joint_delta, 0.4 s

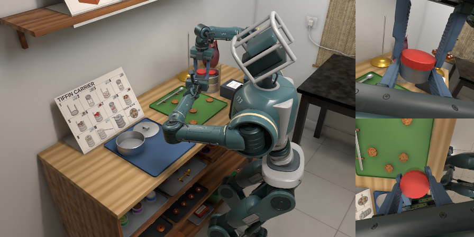R joints 132 66 -105 113 -65 104 142, 367 -301 280, 0 0 -100, -100 6 0, 53. L joints 80 -1 -91 90 -53 -2 -47, 367 -307 249, 0 -100 1, -100 0 1, 49. Torso joints 326. Base. Camera -2 1194 1050, 26 -78 -57, -95 -30 -3

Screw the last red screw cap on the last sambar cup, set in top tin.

R506500492497498497716490 L523499476506512464514489
